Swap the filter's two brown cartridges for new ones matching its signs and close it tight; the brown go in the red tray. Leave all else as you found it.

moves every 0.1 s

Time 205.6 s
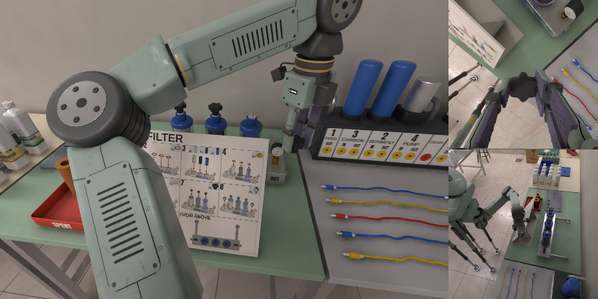C537 R537564348501600499576500565037e459535313

R484482548501456501500e512494503
R483489550501454501500e513499507
R483494550501454500500e515497505
R482495551501452500500
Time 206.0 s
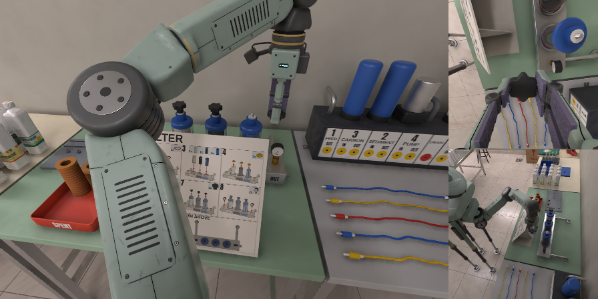C537 R529559369501600499517501598037e465532314

R482496551501453501500
R483497551501454501500
R484502547501457501500
R486508541501462501500
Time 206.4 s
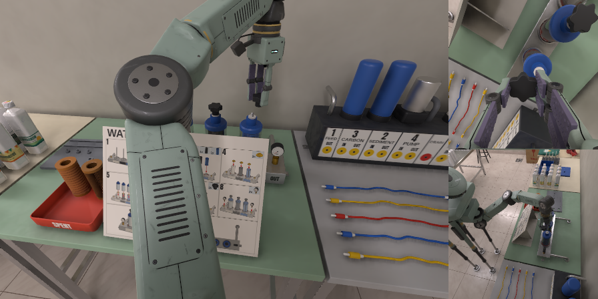C537 R522558389500600499454501589037e476531318

R491517529501473501500
R496524516501485500500
R499519506501495500500
hold
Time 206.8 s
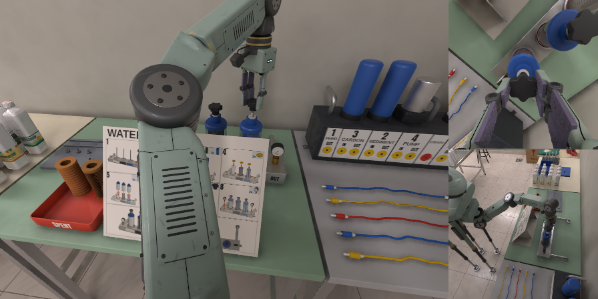C537 R520565395500600500437500578037e478535321

R500501500
hold
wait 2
R500505500
R500509500
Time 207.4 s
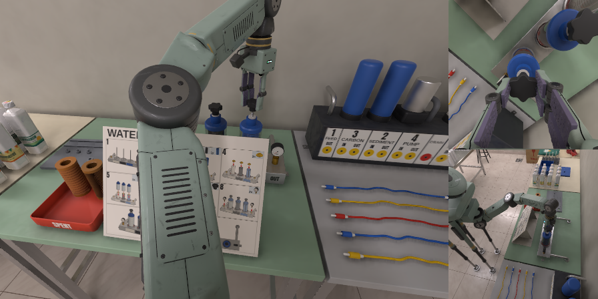C537 R520566395500600500437500578037e478535321

R500511500500499500500
R500510500500503500500
R500506500500523500500
R500502500500545500500
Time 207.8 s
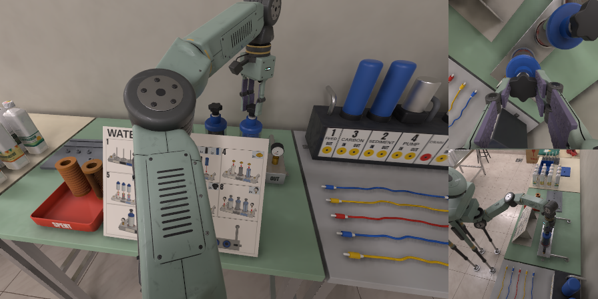C537 R520570395500600500448500586037e476537322

R500501500500555500500
R500501500500557500500
R500501501500557500500
R500501501500557500500
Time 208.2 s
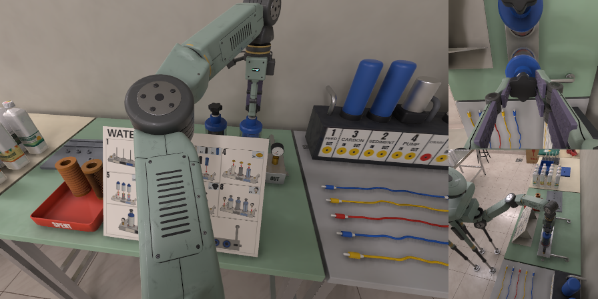C537 R520570396500600500526500596037e476539323

R500501501500558500500
R500501501500556500500
R500501500500558500500
R501501500500557500500
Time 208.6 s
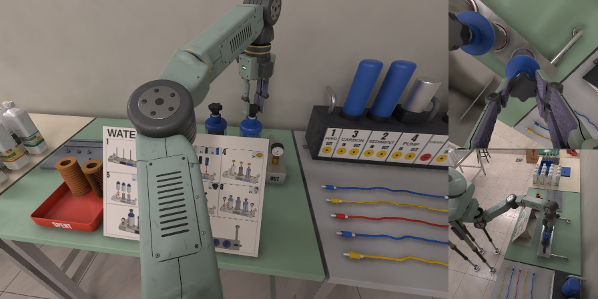C537 R520570396500600500590500544037e476541324

R501501500500557500500
R501502500500556500500
R501502500500557500500
R501502500500557500500
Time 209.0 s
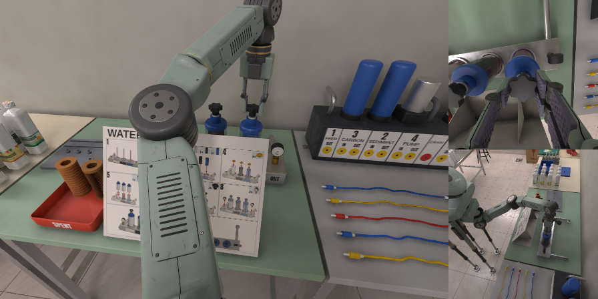C537 R520570396500600500593500463037e476543325

R501501500500557500500
R501501500500558500500
R501501500500558500500
R501501500500557500500
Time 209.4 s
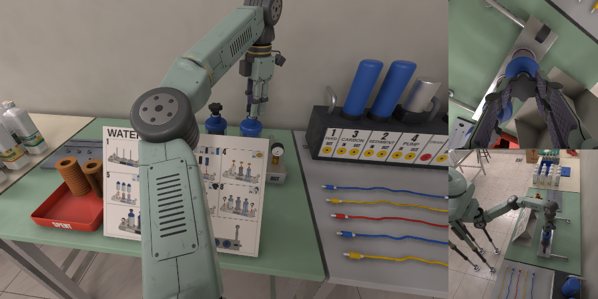C537 R520570396500600500533500406037e476545326

R500501499500556500500
R500501499500558500500
R500501499500556500500
R500501499500557500500
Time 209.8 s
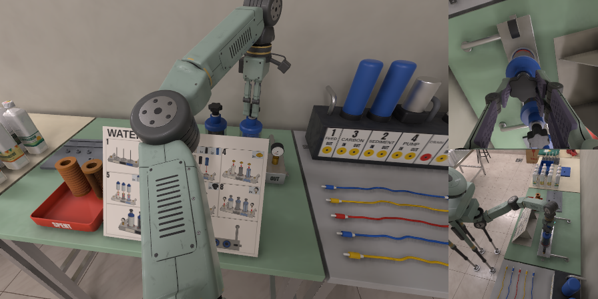C537 R520570395500600500453500412037e475546326

R500501499500557500500
R500501499500556500500
R500502499500558500500e498498499
R500502500500557500500
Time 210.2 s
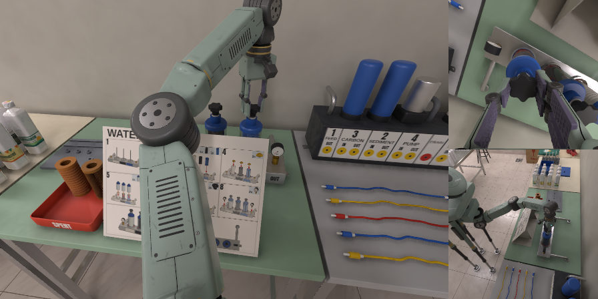C537 R520570395500600500403500476037e475547327

R500501500500556500500
R500501500500552500513
R500501500500535500500
R500501500500513500500
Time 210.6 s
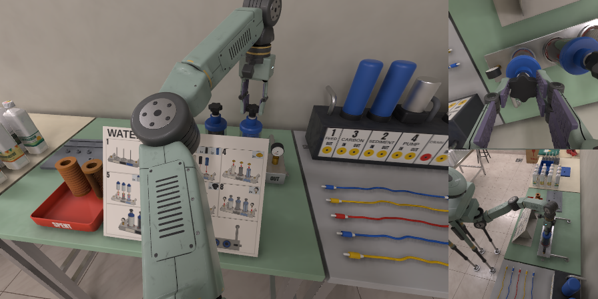C537 R520570395500600500410500544042e475547327

hold
hold
hold
hold
hold
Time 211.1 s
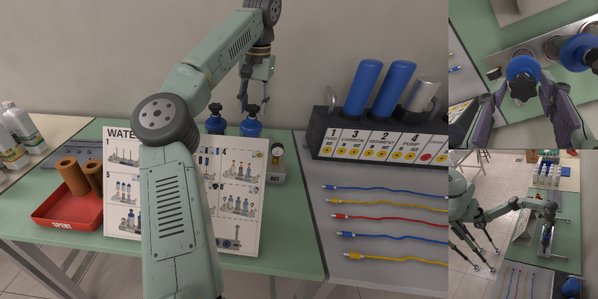C537 R520570395500600500411500546050e475547327

R500500500500475500500
R500500500500451500500
R500499500500441500500
R500499500500440500500
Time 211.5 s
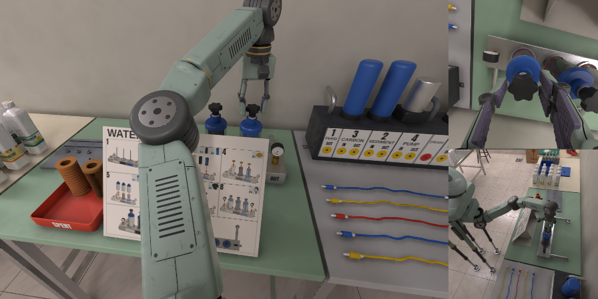C537 R520570395500600500402500480050e475546326

R500500500500439500500
R500501500500440500500
R500500500500440500500
R500499500500441500500
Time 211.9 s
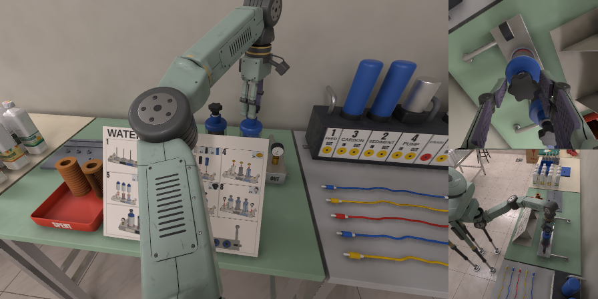C537 R520570395500600500454500411050e475544326

R500500500500441500500
R500501500500440500500
R500500500500439500500
R500500500500440500500
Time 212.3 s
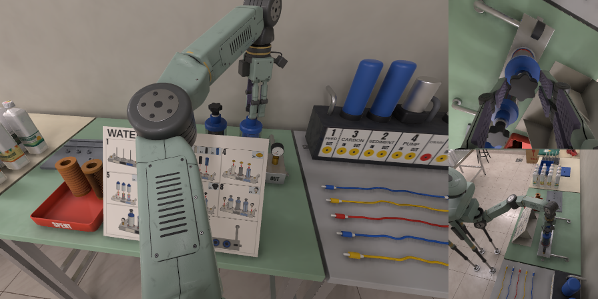C537 R520570395500600500540500408050e475543325

R500500500500440500500
R500500500500440500500
R500500500500441500500
R500500500500439500500
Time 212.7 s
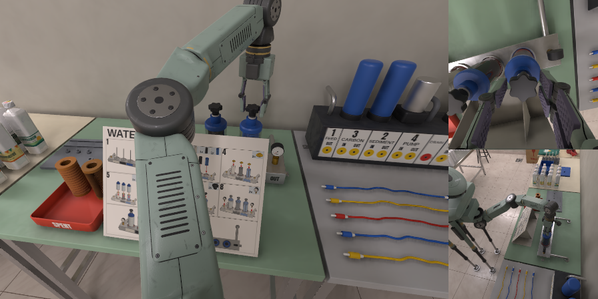C537 R520570395500600499596500473050e475540324

R500500500501440500500
R500500500500440500500
R500499500500440500500
R500499500500440500500
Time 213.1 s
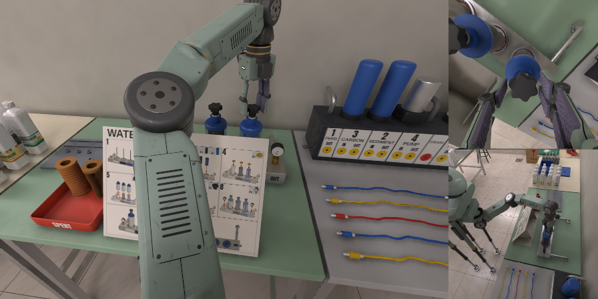C537 R520570395500600500582500557050e476538322

R500500500500441500500
R500500500500440500500
R500500500500441500500
R500500500500444500479e499501501
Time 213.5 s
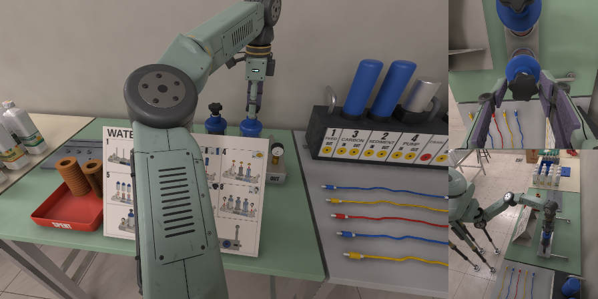C537 R520570395500600500508500600050e476535321

R500500500500464500500
R500501500500487500500
hold
hold
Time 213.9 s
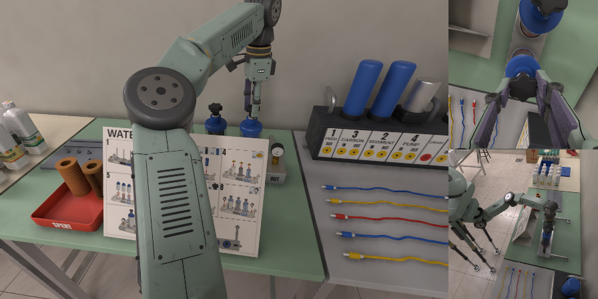C537 R520570395500600500486500599037e476536321

hold
hold
hold
R500500500500504500500
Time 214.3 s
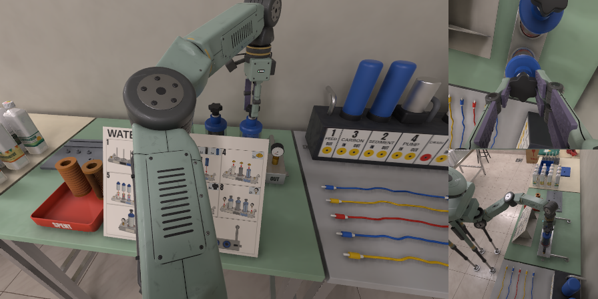C537 R520570395500600500487500599037e476536321

R500500500500525500500
R500500500500548500500
R500500500500558500500
R500500500500560500500
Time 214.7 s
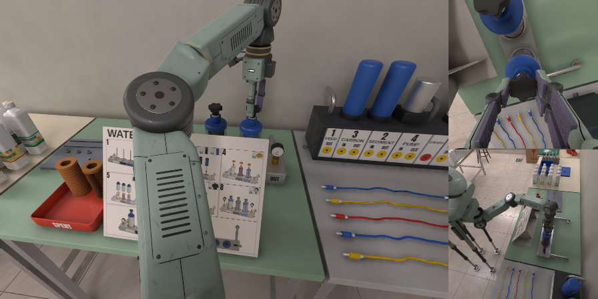C537 R520570395500600500553500585037e475538322

R500500500500561500500
R500500500500561500500
R500500499500561500500
R500500499500561500500
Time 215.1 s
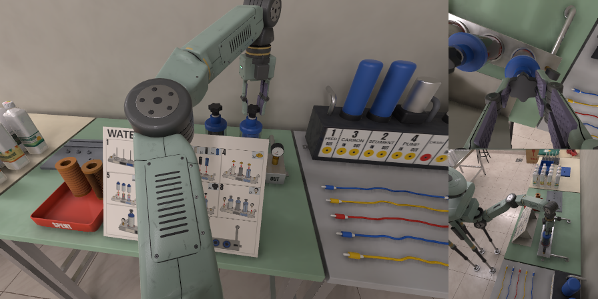C537 R520570395500600500599500511037e475540323

R500500500500561500500
R500500500500560500500
R500500500500561500500
R500500500500560500500
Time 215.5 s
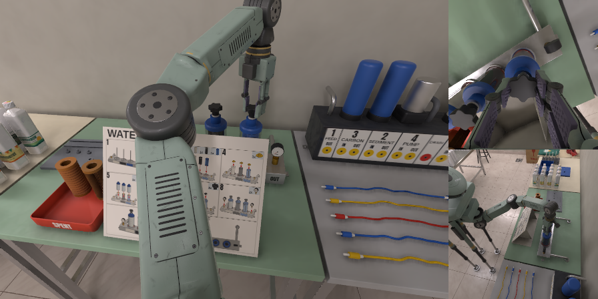C537 R520571395500600500572500430037e475543325

R500500500500561500500
R500500500500561500500
R499500500500561500500
R499500500500561500500
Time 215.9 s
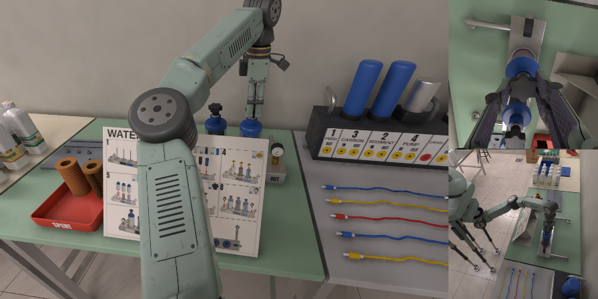C537 R520571395500600500489500401037e475545326

R500500500500562500500
R500500500500560500500
R500500500500560500500
R500500500500560500500
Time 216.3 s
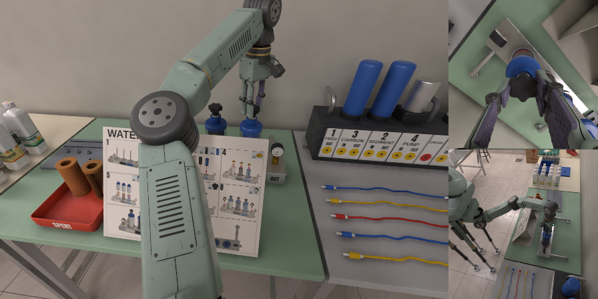C537 R520571395500600500416500446037e475546326

R500500500500560500500
R500500500500558500500
R500500500500537500500
R500500500500514500500
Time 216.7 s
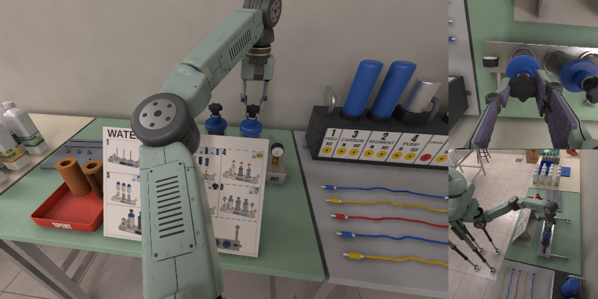C537 R520571395500600500400500508037e475547327

hold
hold
R500500500500500500513
hold
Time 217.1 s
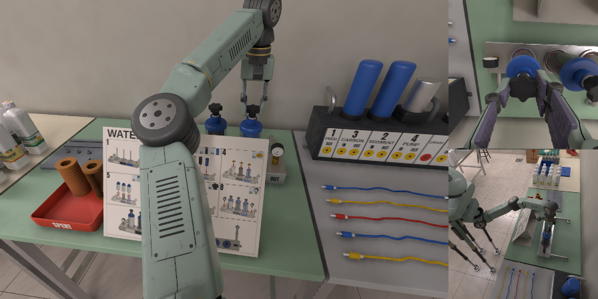C537 R520571395500600500400500509039e475547327

hold
hold
R500500500500496500500
R500500500500476500500
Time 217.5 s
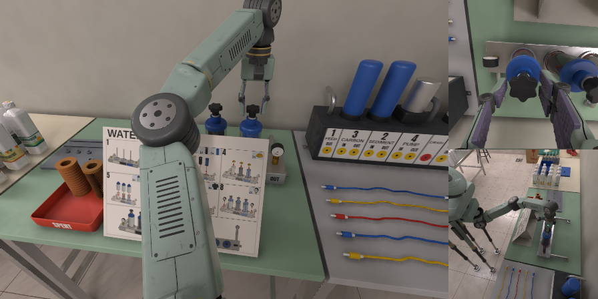C537 R520571395500600500400500502050e475547327

R500499500500454500500
R499499500500444500500
R499500500500441500500
R500500500500440500500
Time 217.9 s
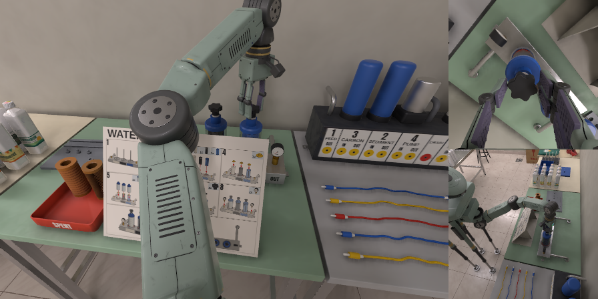C537 R520571395500600500430500429050e475546326

R500500500500441500500
R500500500500440500500
R500500500500440500500
R500500500500441500500
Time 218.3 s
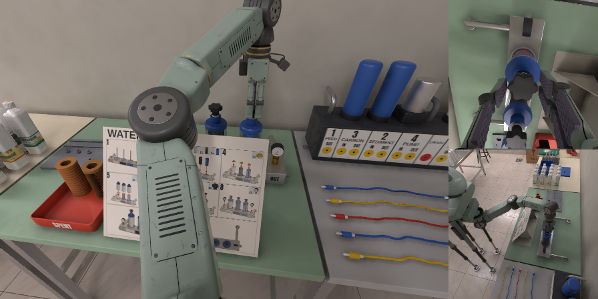C537 R520571395500600500510500401050e475544326

R500500500500441500500
R500500500500441500500
R500500500500441500500e499499499
R500500500500442500500
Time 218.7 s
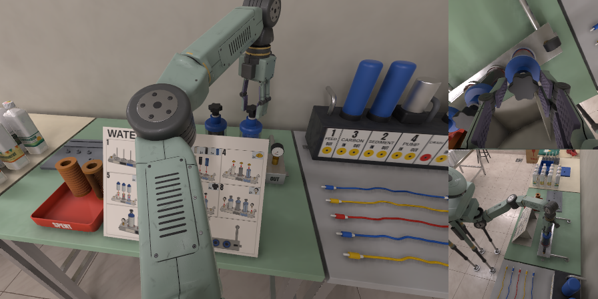C537 R520571395500600500582500443050e475543325

R500500500500440500500
R500500500500440500500
R500500499500441500500
R500500500500440500500
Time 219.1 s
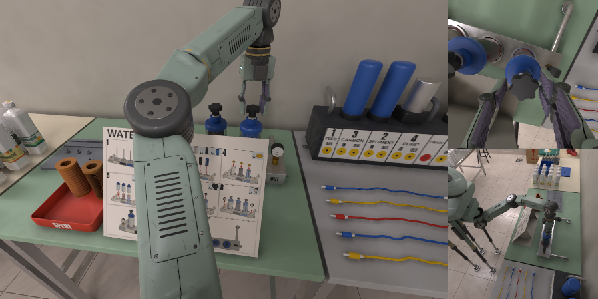C537 R520571395500600500596500527050e475541324

R500500500500441500500
R500499500500441500500
R500500500500441500500
R500500500500440500500
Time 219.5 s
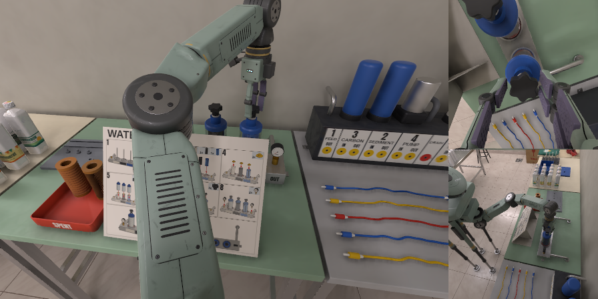C537 R520571395500600500540500591050e475538322

R500500500500441500500
R500500500500442500500
R500500500500445500479
R500500500500464500500
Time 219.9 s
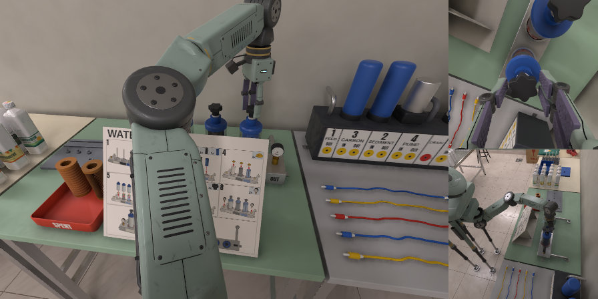C537 R520571395500600500462500592046e476535321

hold
hold
hold
hold
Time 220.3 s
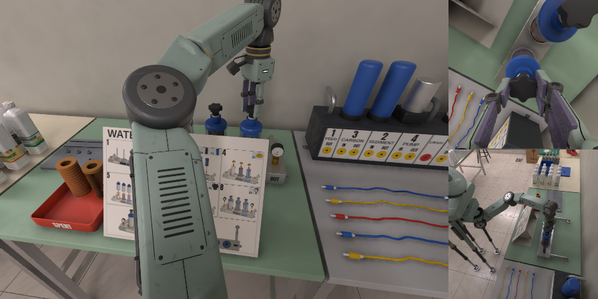C537 R520571395500600500458500591037e476535321

hold
hold
R500500500500504500500
R500500500500525500500
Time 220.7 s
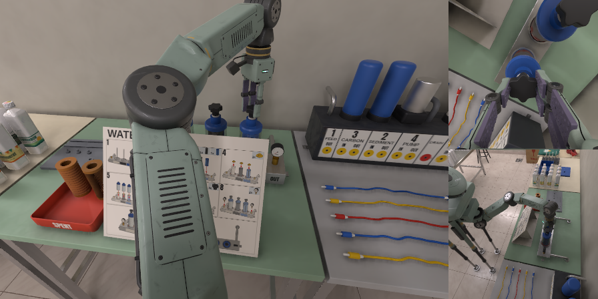C537 R520571395500600500464500593037e476535321

R500500500500548500500
R500500500500558500500
R500500500500559500500
R500500499500560500500
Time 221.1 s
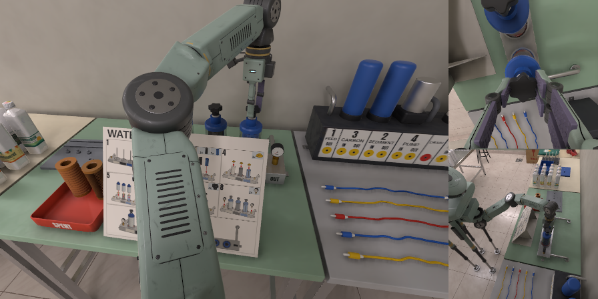C537 R520571395500600500546500589037e475538322

R500500499500562500500
R500500499500560500500
R500500499500561500500
R500500499500561500500
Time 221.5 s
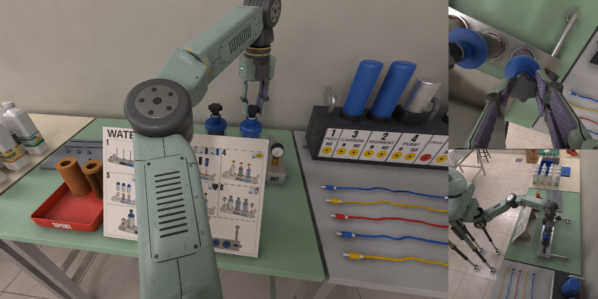C537 R520571396500600500598500519037e475541323

R500500499500560500500
R500500499500560500500
R499500499500561500500
R499500499500561500500
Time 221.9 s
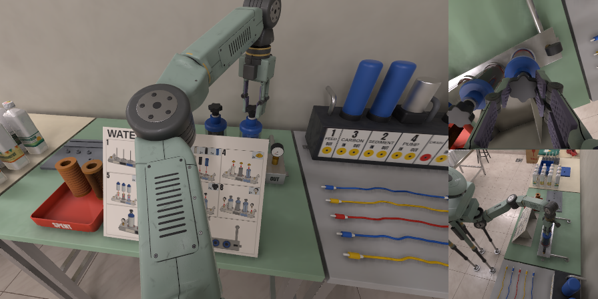C537 R520571396500600500577500436037e475543325

R499500499500561500500
R499500499500561500500
R499500499500561500500
R499500499500561500500
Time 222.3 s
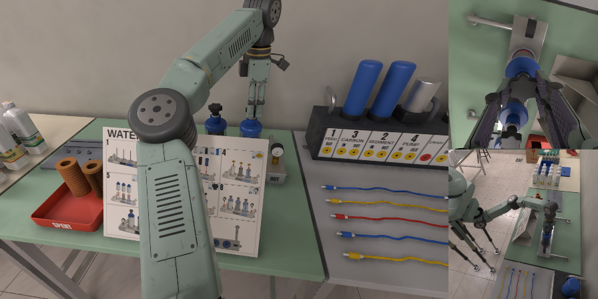C537 R520571395500600500497500400037e475545326

R499500500500560500500
R499500500500560500500
R499500500500557500500
R499500500500536500500
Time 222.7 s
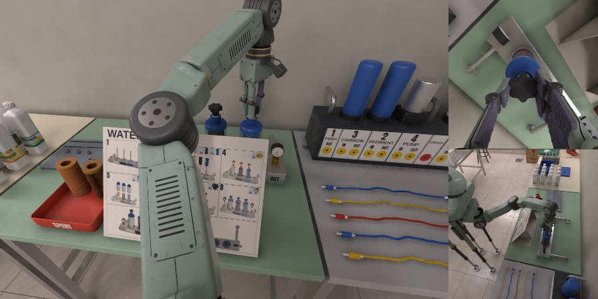C537 R520571395500600500425500434037e475547326

R499500500500514500500
R499500500500503500490
R499500500500500500500
hold
hold
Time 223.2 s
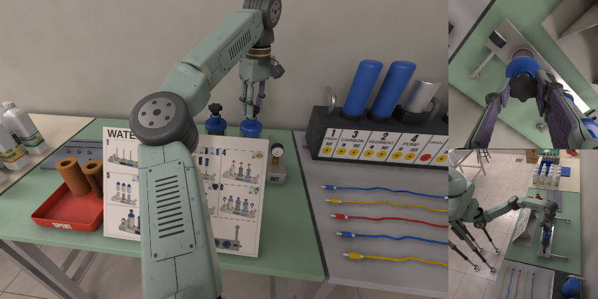C537 R520571395500600500421500439036e475547327

R499500500500499500513
hold
hold
hold
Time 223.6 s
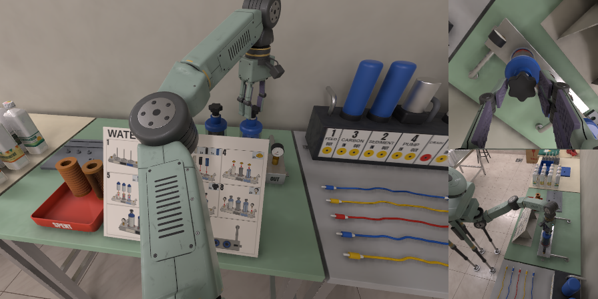C537 R520571395500600500421500438050e475547326

hold
hold
R500500500500488500500
R500500500500466500500
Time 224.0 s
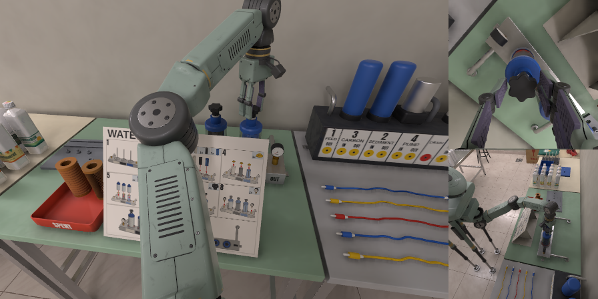C537 R520571395500600500430500429050e475547326

R500499500500449500500
R500500500500444500500
R500500500500443500500
R500500500500444500500
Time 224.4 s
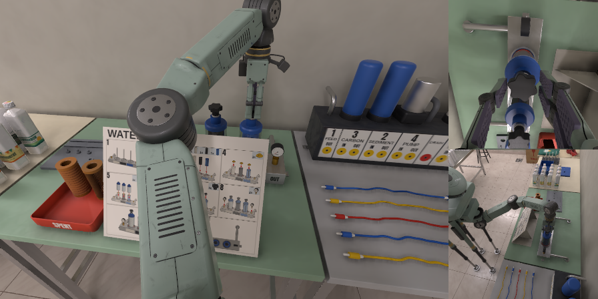C537 R520571395500600500505500400050e475545326

R501500500500443500500
R500500500500444500500
R500500500500444500500
R500500500500444500500
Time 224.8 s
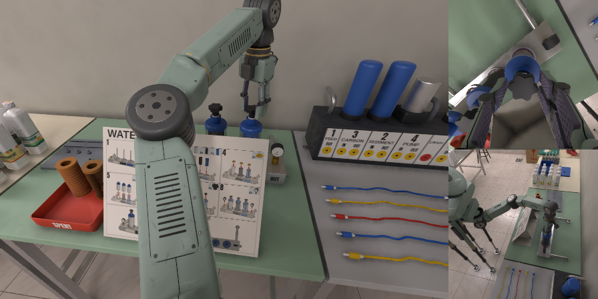C537 R520571395500600500577500437050e475543325

R500500500500445500500
R500500500500443500500
R500500500500444500500
R500500500500444500500
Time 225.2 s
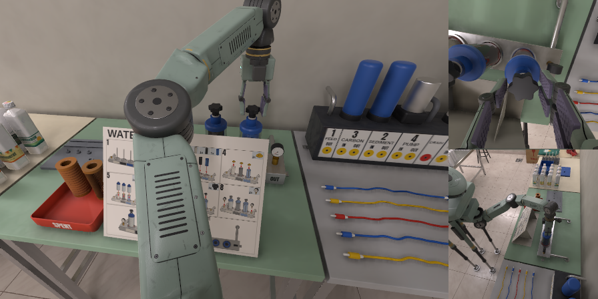C537 R520571395500600500599500515050e475541324

R500499500500444500500e501498499
R500499500500444500500
R500500500500444500500
R500500500500443500500
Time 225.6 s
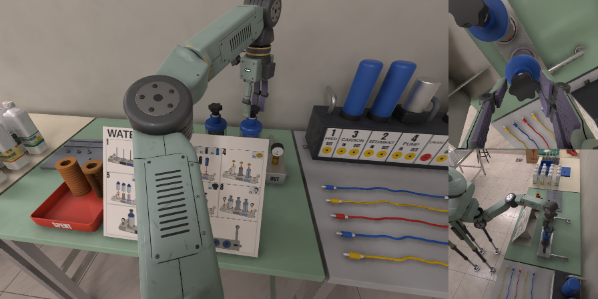C537 R520571395500600500555500583050e475539323

R500500500500444500500
R500500500500444500500
R500500500500456500479
R500500500500478500500
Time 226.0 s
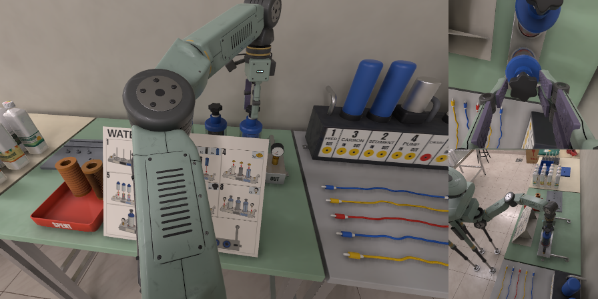C537 R520571395500600500489500599046e476536322

hold
hold
R500500500500500500500
hold
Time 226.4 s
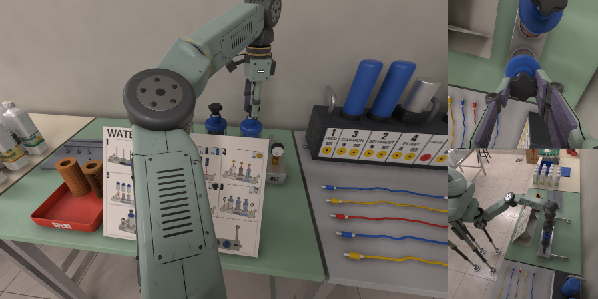C537 R520571395500600500487500599037e476536321

hold
hold
R500500500500513500500
R500500500500536500500
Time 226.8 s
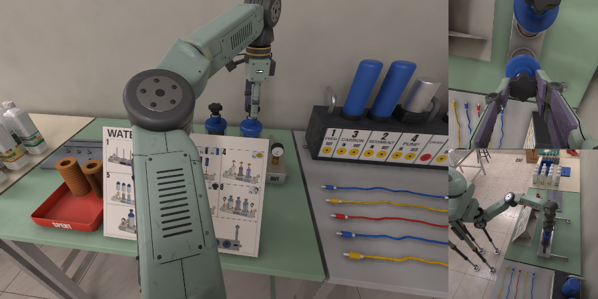C537 R520571395500600500501500600037e476537322

R500500500500552500500
R500500499500558500500
R500500499500559500500
R500500499500558500500
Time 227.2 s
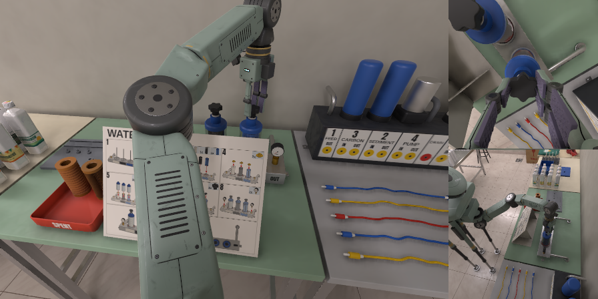C537 R520571395500600500575500566037e475539323

R500500499500559500500
R500500499500559500500
R500500499500559500500
R500500499500558500500
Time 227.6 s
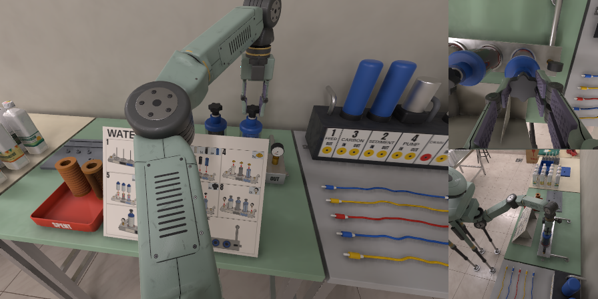C537 R520571395500600500599500485037e475542324

R500500499500558500500
R499500499500557500500
R499500499500558500500
R499500499500558500500
